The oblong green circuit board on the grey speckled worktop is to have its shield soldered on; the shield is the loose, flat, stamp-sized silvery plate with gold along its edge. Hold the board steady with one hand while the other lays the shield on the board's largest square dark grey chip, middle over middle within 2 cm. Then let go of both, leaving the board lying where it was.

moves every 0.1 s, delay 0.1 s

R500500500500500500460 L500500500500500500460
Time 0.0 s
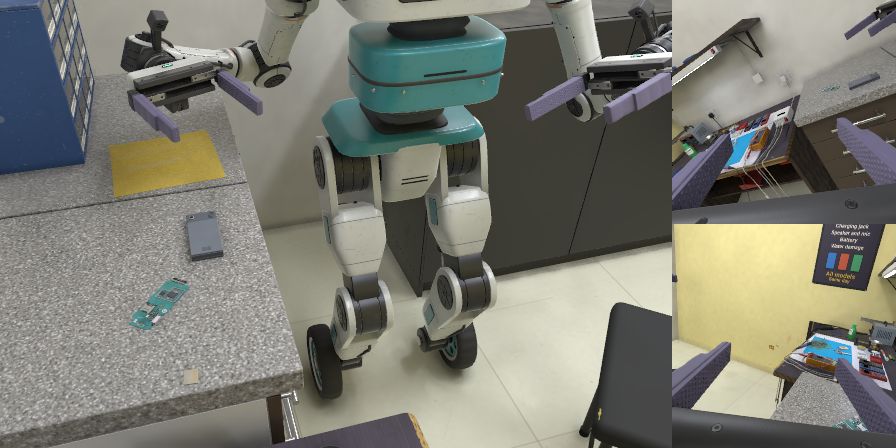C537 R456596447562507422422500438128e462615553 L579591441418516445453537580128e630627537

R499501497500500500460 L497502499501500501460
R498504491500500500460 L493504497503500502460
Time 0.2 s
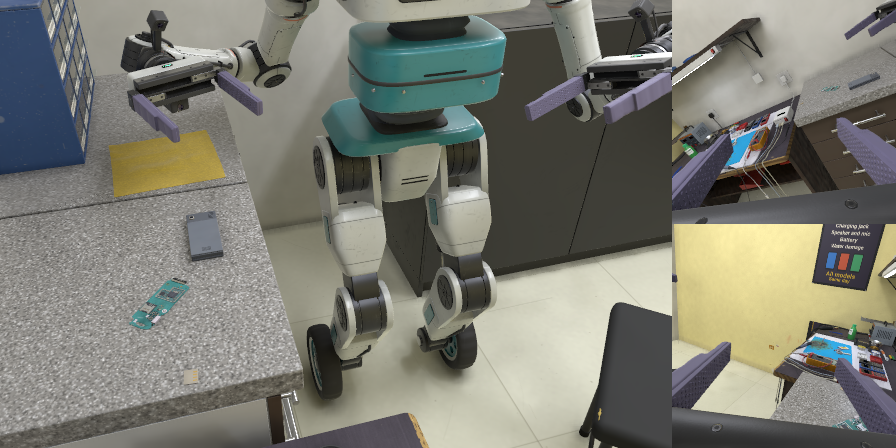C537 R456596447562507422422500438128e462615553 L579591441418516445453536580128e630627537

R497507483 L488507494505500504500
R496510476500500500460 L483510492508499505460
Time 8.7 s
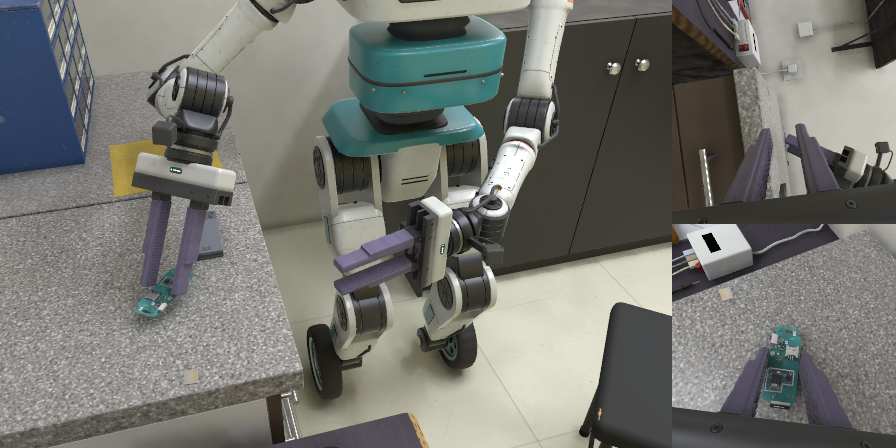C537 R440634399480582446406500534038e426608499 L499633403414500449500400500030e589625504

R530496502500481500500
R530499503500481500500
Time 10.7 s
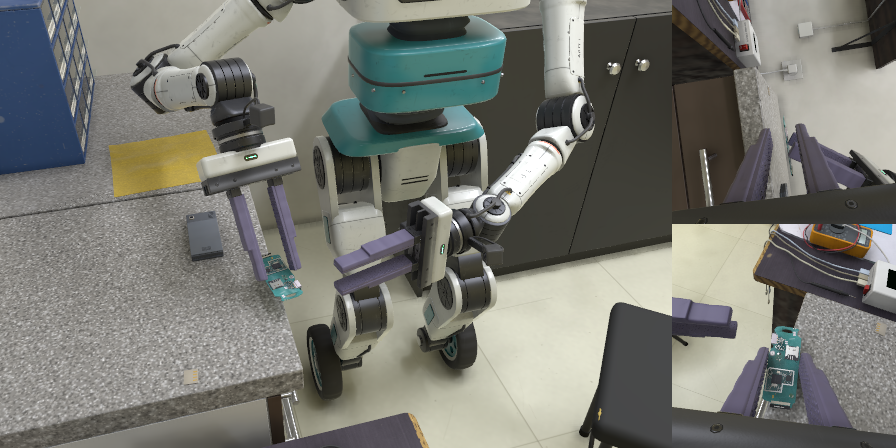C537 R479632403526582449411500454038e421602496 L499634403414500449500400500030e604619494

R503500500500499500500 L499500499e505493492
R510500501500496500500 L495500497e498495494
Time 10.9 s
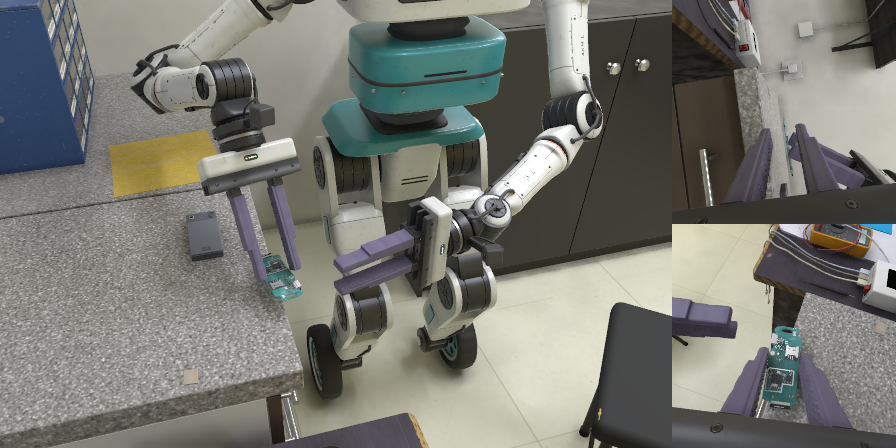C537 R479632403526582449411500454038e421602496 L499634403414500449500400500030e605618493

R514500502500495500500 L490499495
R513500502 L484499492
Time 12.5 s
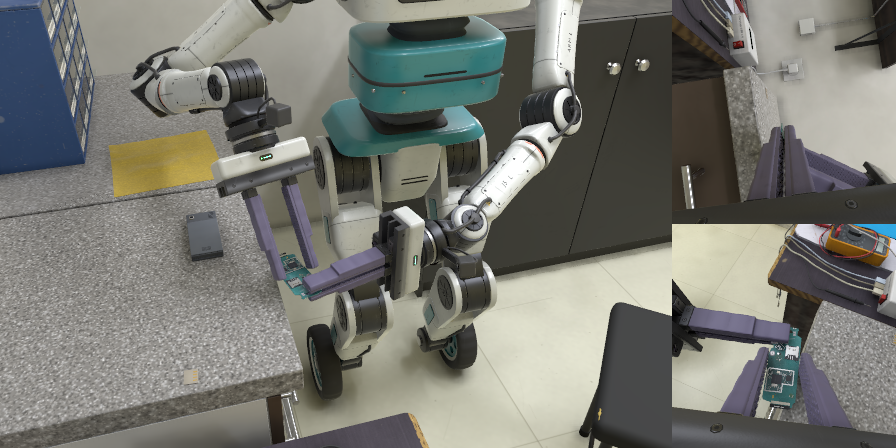C537 R485632404529582450414500449038e422603494 L488634397414500449500400500003e592613487

hold
R500500500500500500518
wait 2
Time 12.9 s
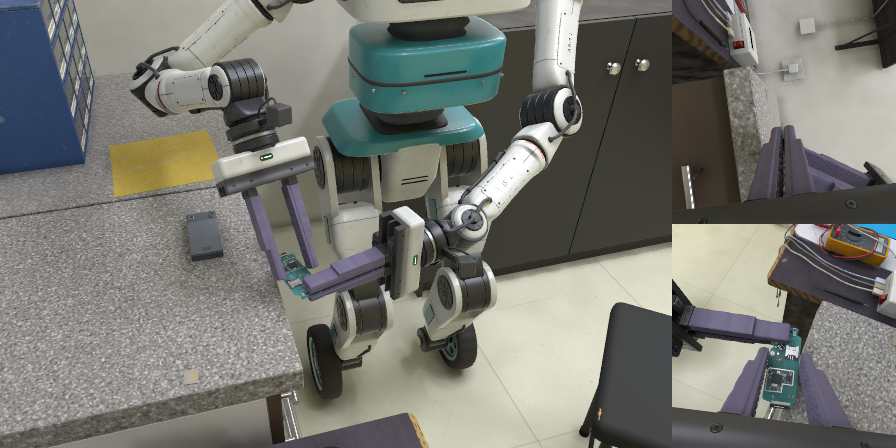C537 R485632404529582450414500449038e422603494 L488634397414500449500400500003e592613487

hold
hold
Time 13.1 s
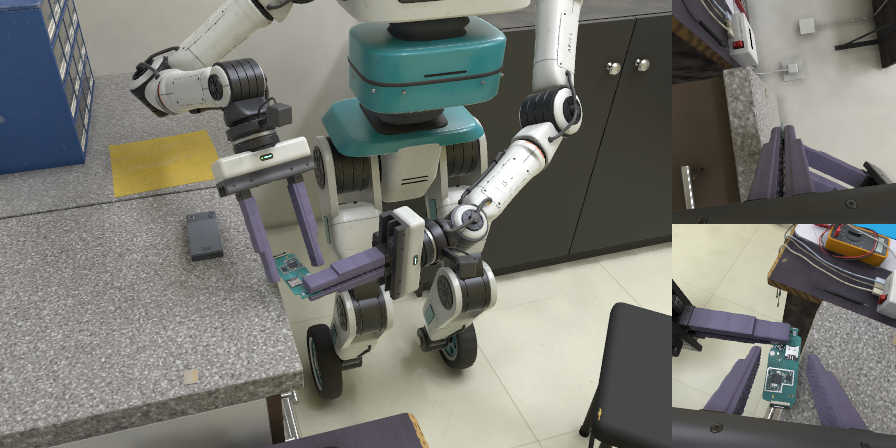C537 R485632404529582450414500449056e422602494 L488633397414500449500400500003e592614487

hold
R500498500
R500493500
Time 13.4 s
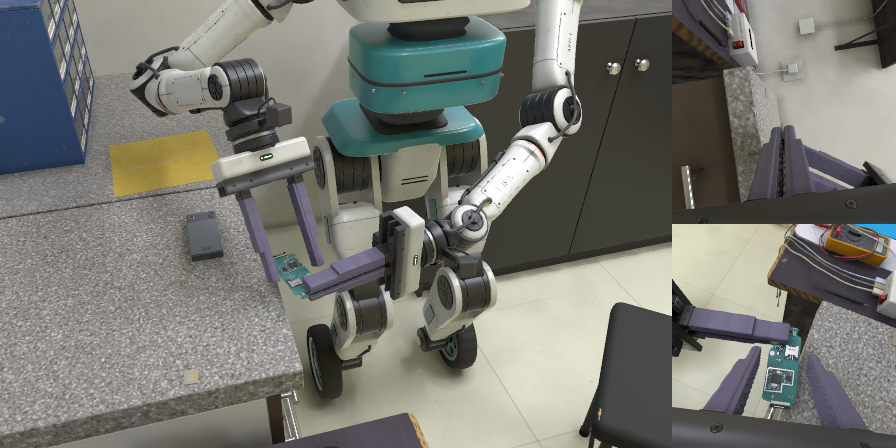C537 R485632404529582450414500449056e422603494 L488633397414500449500400500003e592614487

R499487498
R496481495
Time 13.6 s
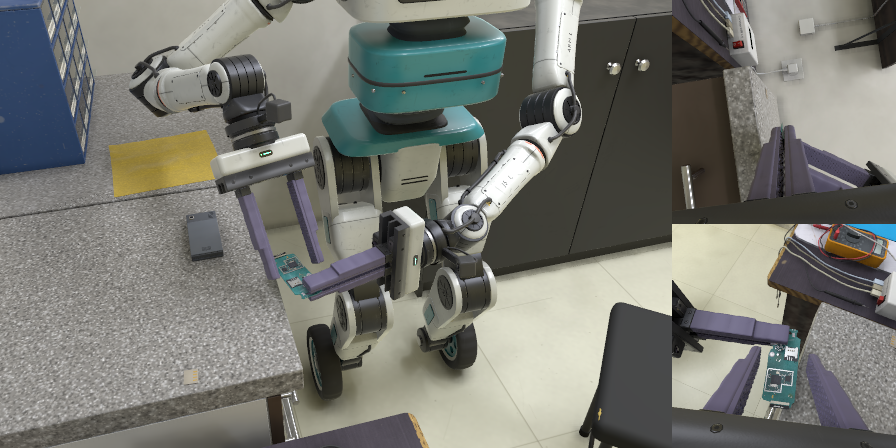C537 R485630404529582450414500449056e422602493 L488633397414500449500400500003e592614487

R490477489500502500500
R481480480501505500500
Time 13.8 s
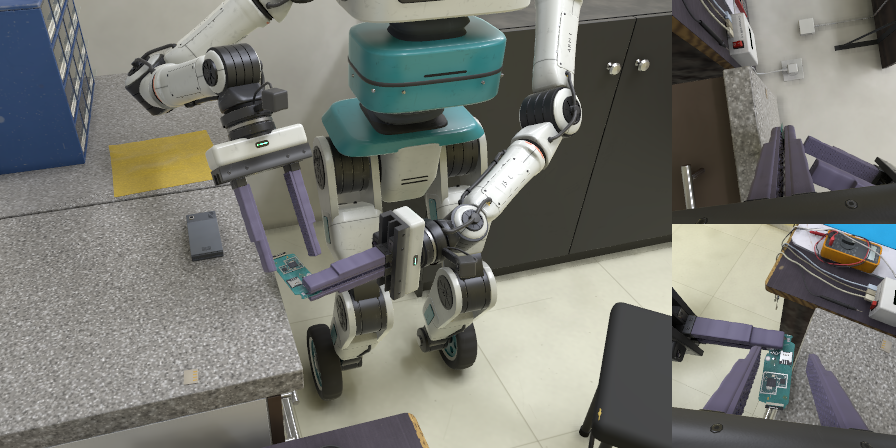C537 R483626402529582450414500450056e421600491 L488633397414500449500400500003e592614487

R473485472500507500500
R470492468500508500500
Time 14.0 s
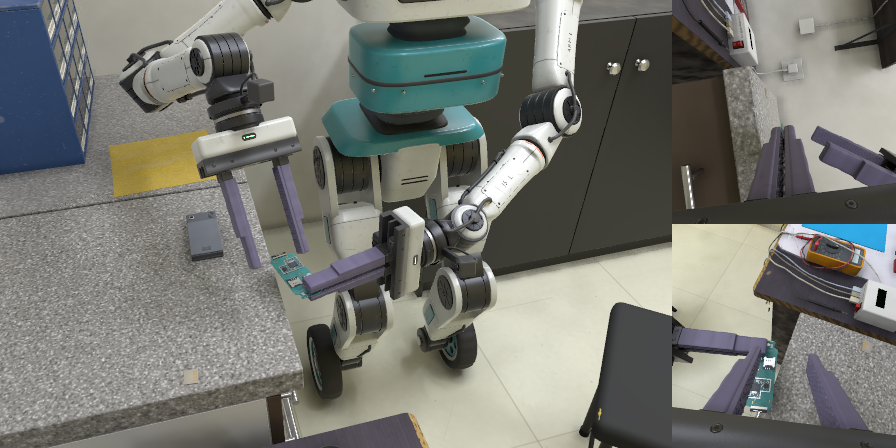C537 R478622397527582449411500454056e420598488 L488633397414500449500400500003e592614487

R469497466500509500500e502495486
R468500466500510500500e504497486
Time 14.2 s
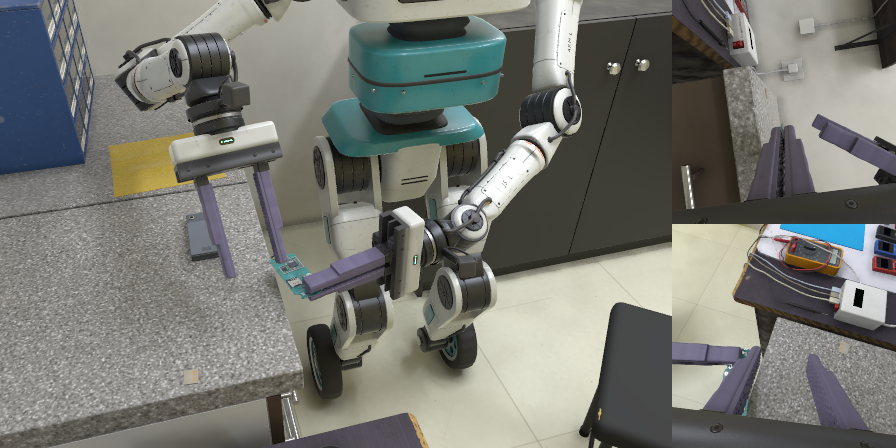C537 R470620388523582448408501461056e420595483 L488633397414500449500400500003e592613487

R469503466499510500500
R471509467499510501500
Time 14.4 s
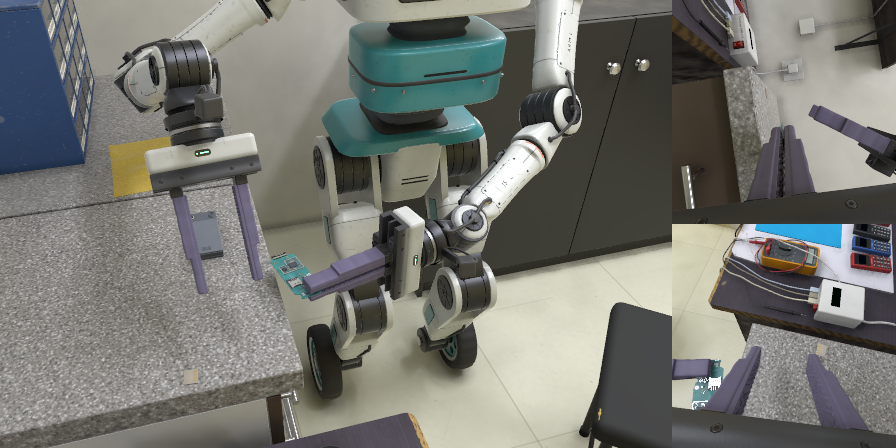C537 R463621380519582446405501468056e421594480 L488633397414500449500400500003e592613487

R475515469499509501500
R482520475500508500500
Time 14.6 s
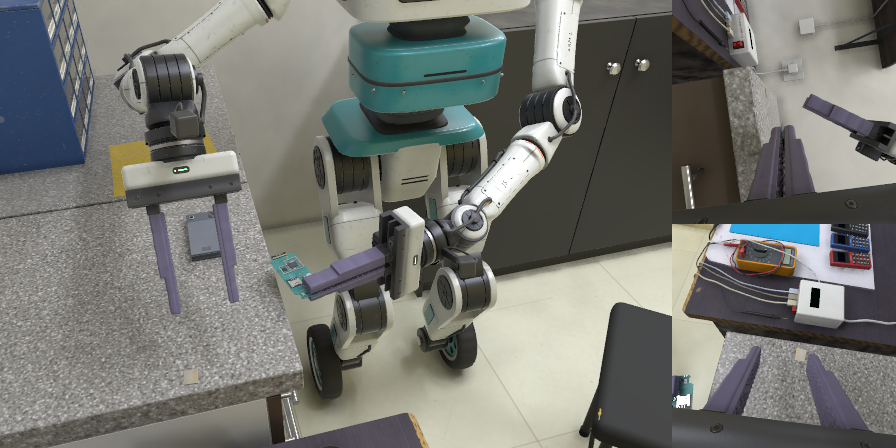C537 R457624373515582445403500475056e422594477 L488633397414500449500400500003e592613487

R489523481500506500500
R495522487499504501500
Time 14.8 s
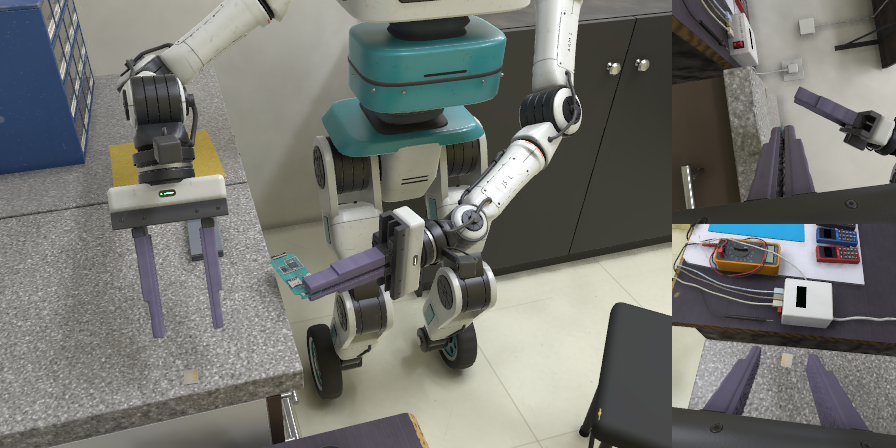C537 R455627370513582445402501479056e423595476 L488634397414500449500400500003e592613487

R499518492
R500512496
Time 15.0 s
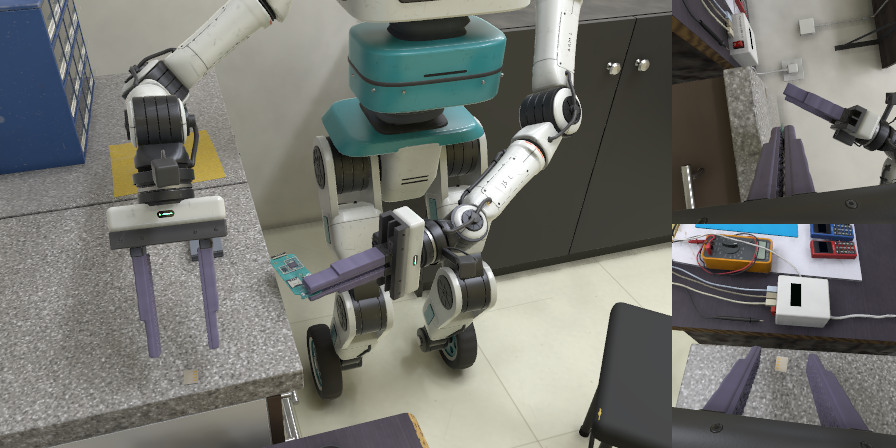C537 R454632367511582444402500481056e425597474 L488634397414500449500400500003e592613487

R500508498
hold
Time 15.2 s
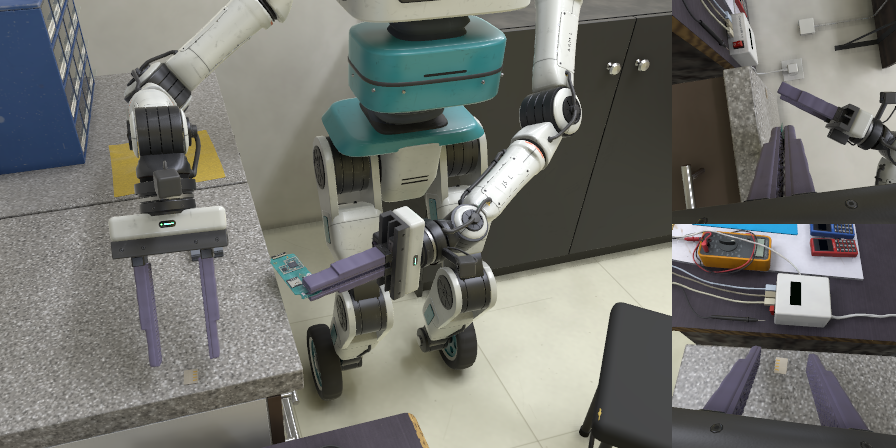C537 R454635366511582444402500481056e426598474 L488633397414500449500400500003e592613487

hold
hold
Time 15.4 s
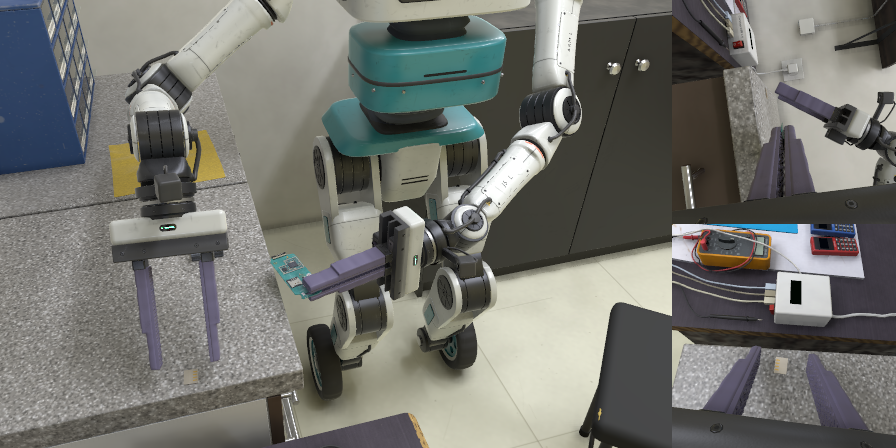C537 R454635366511582444402500481056e426598474 L488633397414500449500400500003e592613487

R500500500500501500496
R501502499
R502504498
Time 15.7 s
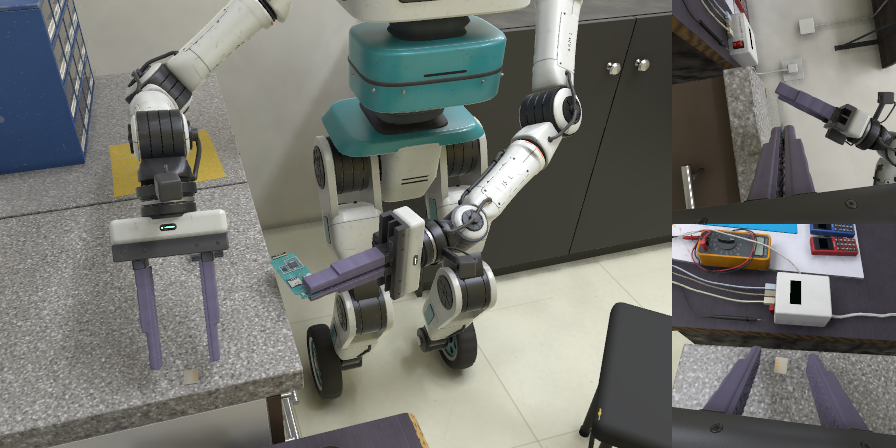C537 R454635366510582444402500482056e426598475 L488633397414500449500400500003e592613487

R501504497
R501504497500499500496
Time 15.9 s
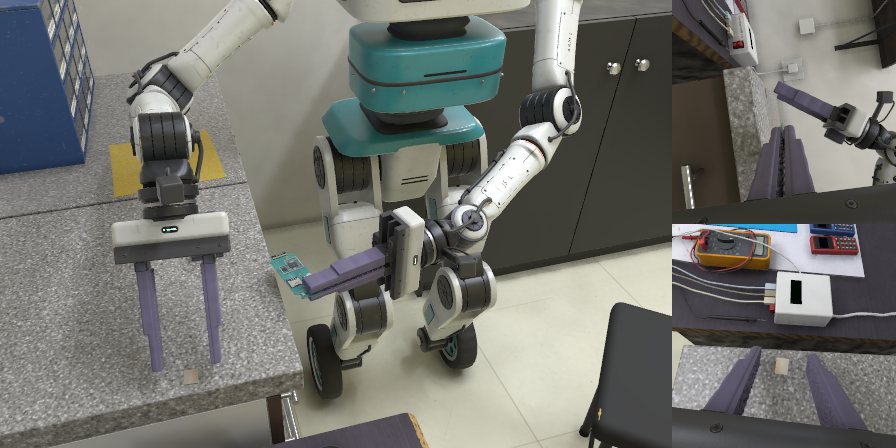C537 R454636366510582444402500482052e427599474 L488633397414500449500400500003e592613487

R501504498
R501504498500500500496
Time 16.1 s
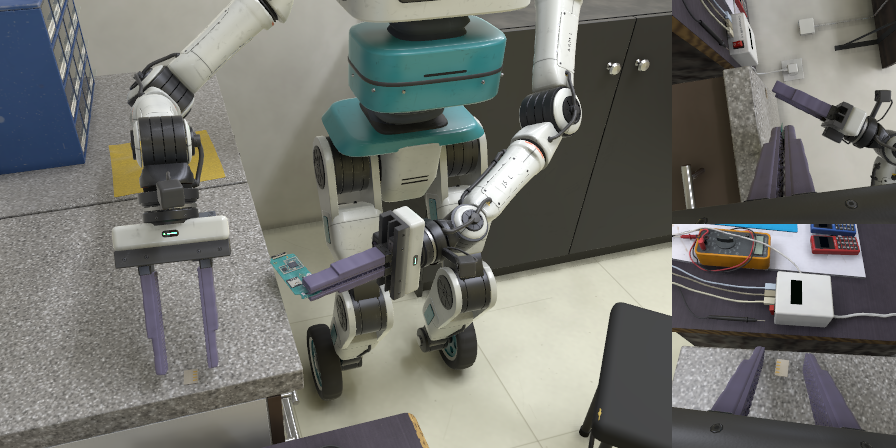C537 R454637365510582444402500481048e427599474 L488633397414500449500400500003e592613487

R501504498
R500505499500500500496
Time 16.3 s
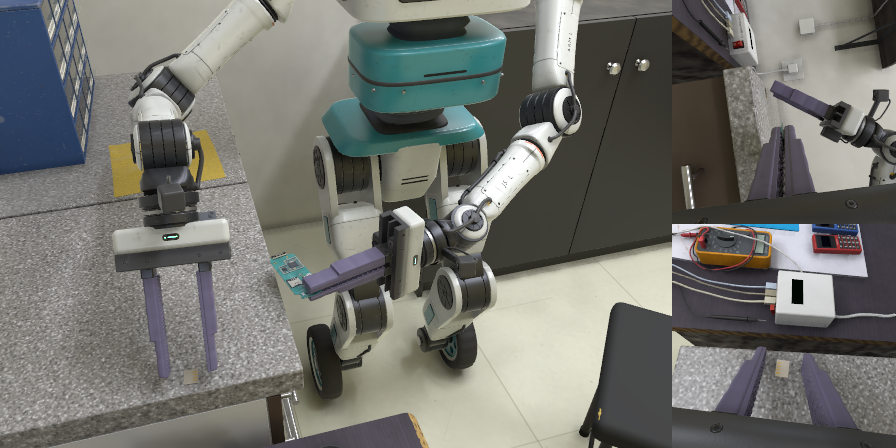C537 R455638365510582444402500481044e428599473 L488633397414500449500400500003e592613487

R500505500
R500505500
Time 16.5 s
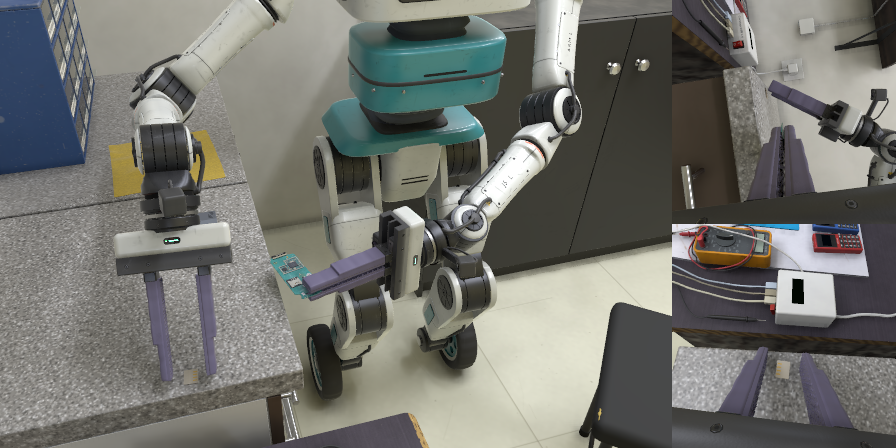C537 R455639365510582444402500481040e428600474 L488633397414500449500400500003e592613487

R500505500
R500504500
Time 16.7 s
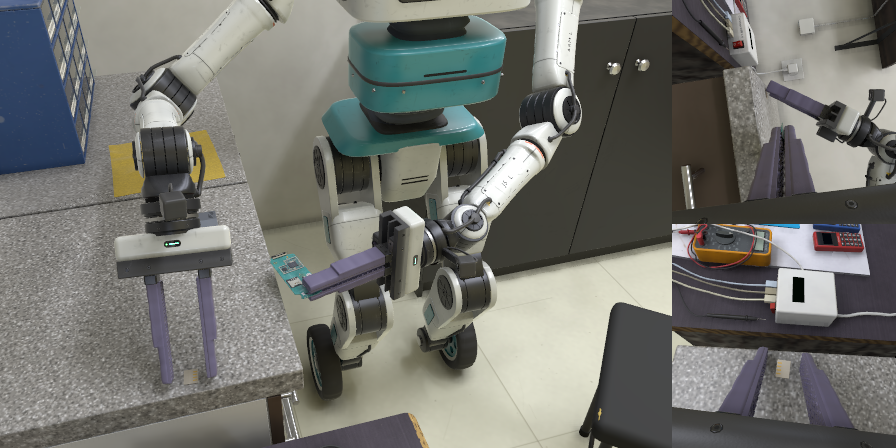C537 R455640365510582444402500481040e428600474 L488633397414500449500400500003e592613487

R500504500
R500506500500500500497
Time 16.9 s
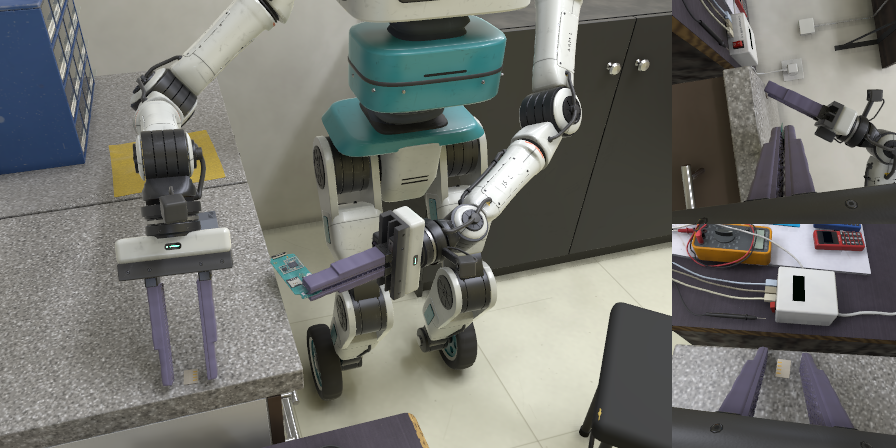C537 R455641365511582444402500481040e428600474 L488633397414500449500400500003e592613487

R500508500500500500497
R500509500
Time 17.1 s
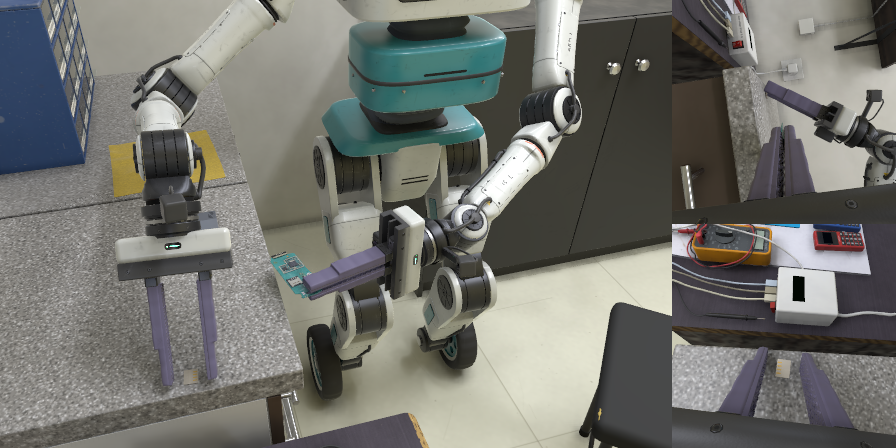C537 R455641365511582443402500481040e428600474 L488633397414500449500400500003e592613487

R499501499
hold
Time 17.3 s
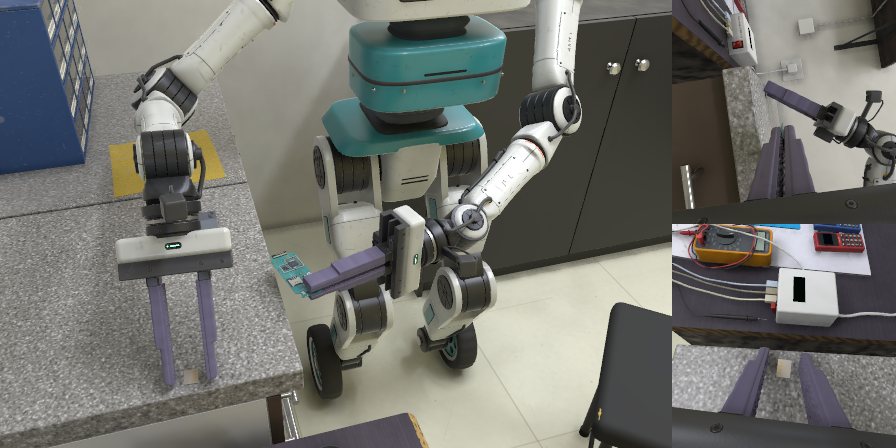C537 R455641365511581443402500481037e428600474 L488633397414500449500400500003e592613487

hold
R500501500
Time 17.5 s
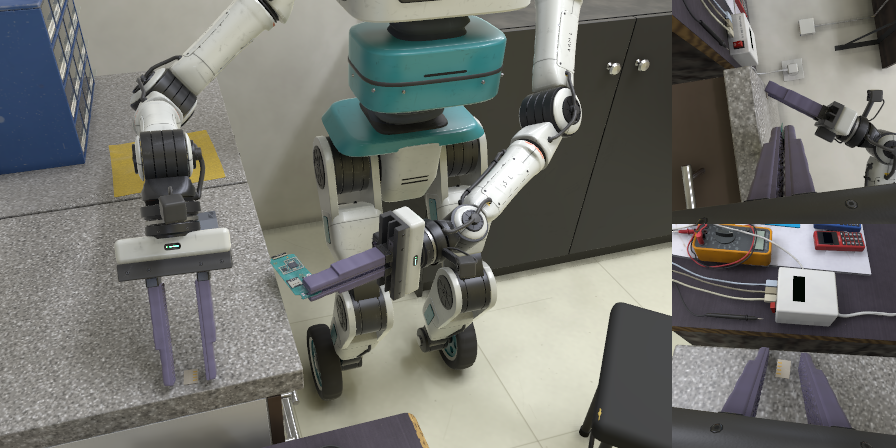C537 R455641365511582444402500481037e428600474 L488634397414500449500400500003e592613487

hold
hold
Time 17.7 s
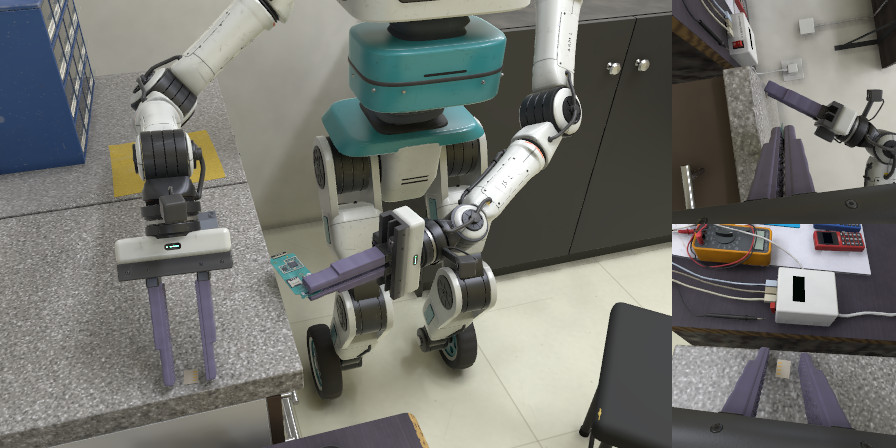C537 R455641365511582443402500481037e428600474 L488633397414500449500400500003e592613487

R500501500500500500497
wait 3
R499501500500501500497
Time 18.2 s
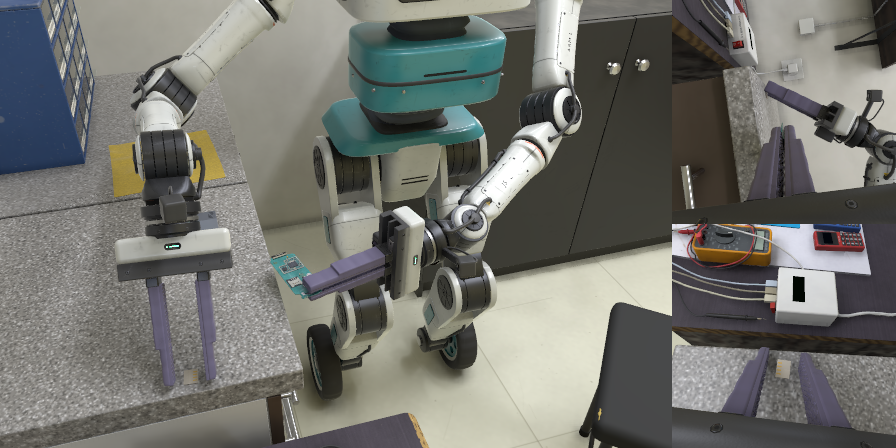C537 R455641365511582443402500481034e428600474 L488633397414500449500400500003e592613487

hold
R499501500501500500497
